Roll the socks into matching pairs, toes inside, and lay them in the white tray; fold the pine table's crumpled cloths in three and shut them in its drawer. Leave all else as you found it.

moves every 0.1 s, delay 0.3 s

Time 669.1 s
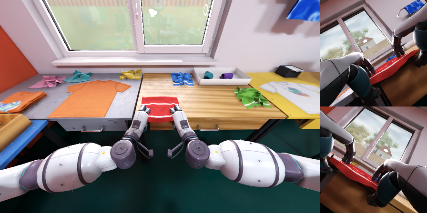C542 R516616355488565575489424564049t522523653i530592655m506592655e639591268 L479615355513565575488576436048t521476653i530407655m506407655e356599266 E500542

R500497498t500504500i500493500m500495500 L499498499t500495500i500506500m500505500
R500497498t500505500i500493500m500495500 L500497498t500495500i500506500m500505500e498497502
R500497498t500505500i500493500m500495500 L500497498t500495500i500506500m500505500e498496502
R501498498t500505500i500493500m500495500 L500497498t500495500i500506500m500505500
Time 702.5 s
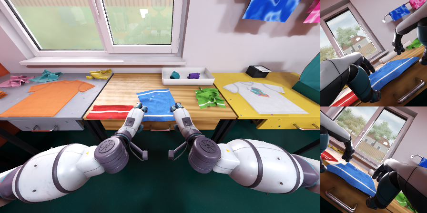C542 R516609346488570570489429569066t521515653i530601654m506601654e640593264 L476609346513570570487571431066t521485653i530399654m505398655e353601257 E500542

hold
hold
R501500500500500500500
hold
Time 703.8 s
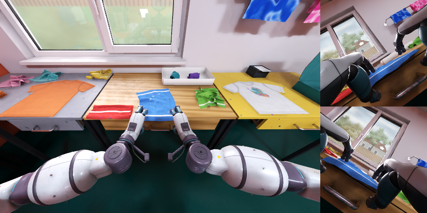C542 R517616353488565575489424564066t521515653i530601654m506601654e638597263 L476615354514565575488576436066t521485653i530399654m505398655e355605256 E500542

hold
hold
hold
hold
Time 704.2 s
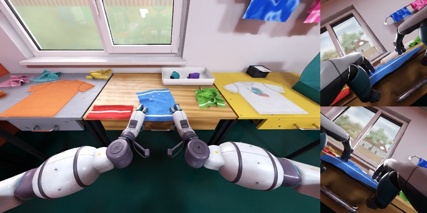C542 R516617356488565575489424564066t521515653i530601654m506601654e638597264 L476616357514565575488576436066t521485653i530399654m505398655e356605257 E500542

R500499499t500503500i500496500m500497500 L500499500t500496500i500504500m500504500
R500498499t500505500i500495500m500495500 L500498499t500495500i500505500m500505500
R501498499i500495500m500495500 L499498499i500505500m500505500
R501498499t500504500i500495500m500495500 L499498499t500496500i500505500m500505500
R500498498t500504500i500496500m500495500 L500498499t500496500i500504500m500505500
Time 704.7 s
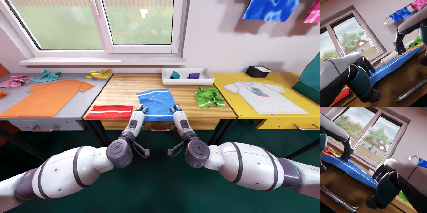C542 R516617356488565575489424564061t521517653i530598654m506599654e638597264 L476616356514565575488576436060t521482653i530402654m505401655e356605257 E500542

R500498498t500504500i500496500m500495500 L500498498t500496500i500504500m500505500
R500498498t500504500i500496500m500495500 L500498498t500496500i500504500m500505500
R501498499t500504500i500496500m500495500 L499498498t500496500i500504500m500505500
R501498499t500504500i500496500m500495500 L499498499t500496500i500504500m500505500
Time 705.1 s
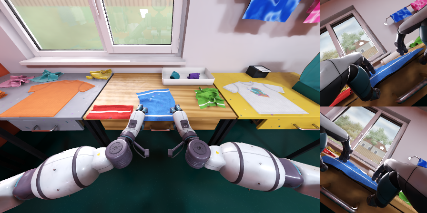C542 R517616355488565575489424564052t521521653i530593654m506593654e638596264 L475615356514565575488576436051t521478653i530407654m506407655e355604257 E500542

R500497499t500504500i500496500m500495500 L500498498t500496500i500504500m500505500
R500497498t500505500i500496500m500495500 L500497498t500496500i500504500m500505500
R500497498t500505500i500496500m500495500 L500497498t500496500i500504500m500505500
R501497498t500505500i500496500m500495500 L500497498t500495500i500503500m500505500
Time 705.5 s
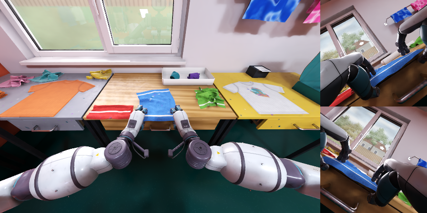C542 R517615355488565575489424564040t521526653i530588654m506586654e639596263 L475614355514565575488576436040t521473653i530413654m506414655e355604257 E500542

R500497498t500505500i500496500m500495500 L500498498t500495500i500504500m500505500
R500497497t500505500i500496500m500495500 L500498498t500495500m500505500
R500498497t500505500i500496500m500495500 L499498498t500495500i500504501m500505500
R500498498t500505500i500496500m500495500 L499498498t500495500i500504501m500505500
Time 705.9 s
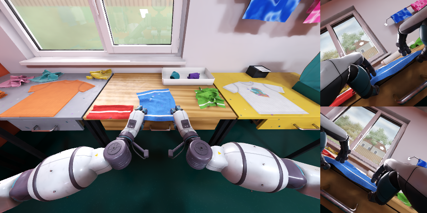C542 R517614354488565575489424564029t522532654i530583654m506580654e639596263 L475613354514565575488576436029t521468653i530417654m506420655e355604257 E500542

R500498498t500505500i500496500m500495500 L500498497t500495500i500505500m500505500
R501498498t500505500i500496500m500495500 L500498497t500495500i500507500m500505500
R501499497t500505500i500496500m500495500 L500498497t500495500i500507500m500506500
R501499497t499505500i500496500m500495500 Lt500495500i500506500m500506500
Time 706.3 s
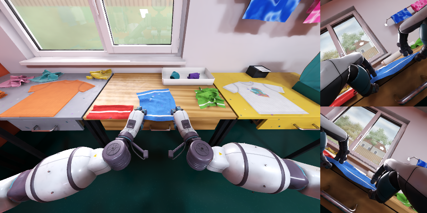C542 R517613353488565575489424564017t522538654i530578654m506574654e639595263 L475612353514565575488576436017t522462653i530422655m506426655e354603256 E500542

R500499498t499505500i500496500m500495500 L500499498t500495500i500507500m500506500
R500499499t500506500i500496500m500495500 L499499498t500495500i500507500m500506500
Rt500506500i500496500m500495500 Lt500495500i500507500m500506500
R500500499t500506500i500496500m500495500 Lt500495500i500508499
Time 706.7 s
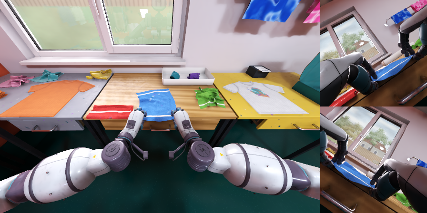C542 R517612352488565575489424564006t521544654i530573654m506567655e640595262 L475612352514565575488576436004t522456653i530430655m506434655e354603256 E500542

Rt500506499i500495500 Lt500493499
Rt500507499i500495500m500496499 Lt500492499i500505498
Rt500507499i500494500m500498498 Lt500493498i499506498m500502499
Rt500503499i500493499 Lt500489497i499508497m501503498
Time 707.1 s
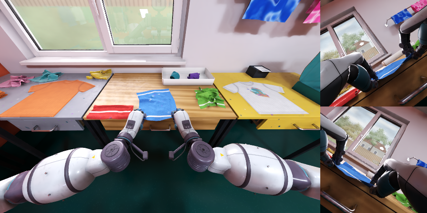C542 R517612352488565575489424564000t521549654i530569655m506565656e640595262 L475611352514565575488576436000t522454655i530435656m505438655e354603256 E500542

Rt501505498i499496498m500496498 Lt501486495i499510496m501504497
Rt501509497i499495497m500494498 Lt501485495
Rt502513496i499493497m501493498
Rt502514496m501493497 Lm500503499
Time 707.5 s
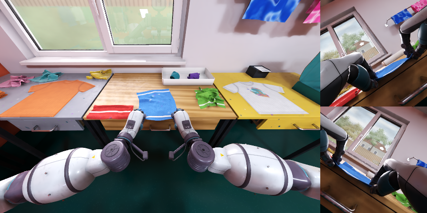C542 R517612352488565575489424564000t521548654i530565655m505565655e640595262 L475611352514565575488576437000t522454655i530437655m506440654e354603256 E500542

hold
hold
R500497500499500500500e501496504 L500497500499500500500
R500491499497500500500e502493506 L500492499497500501500
R500484499496500500500e502490508 L500485499496500501500
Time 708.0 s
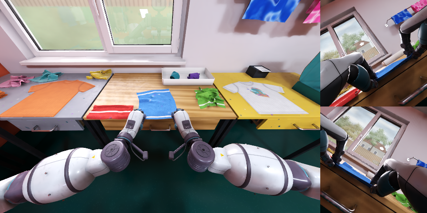C542 R517612352488564575489424564000t521550654i530566655m506564656e640595262 L475611352514564575488576437000t522454654i530437655m506441654e354603256 E500542

R500478499495500499500e501487510 L500479499495500501500
R500474499493500499500e501484513 L500474498493500501500
R500472499492500499500e500482515 L500472499492500501500e499481520
R500473498492500499500e499482515 L500473499492500501500e500481521
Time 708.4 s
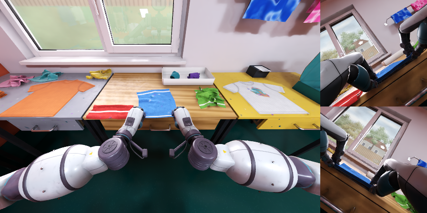C542 R517606351488568572489427567000t521551654i530566655m506563655e640591265 L475605351513568572487573433000t522454654i530438655m506441654e353600259 E500542

R500476499492500498500e498483515 L500476500492500501500
R499481499493500499500e498487513 L500481499493500501500
R499486500495500499500e498490510 L500486500495500501500
R500493500e499494505 L501493500
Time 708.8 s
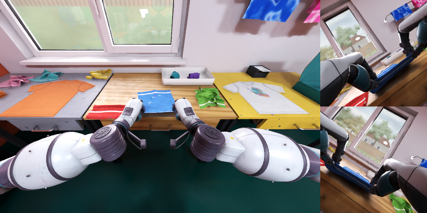C542 R517595350490576564488435575000t521551654i530566655m506563655e640584271 L475595350512576564486565425000t522454654i530438655m506441654e353593267 E500542

hold
hold
hold
hold
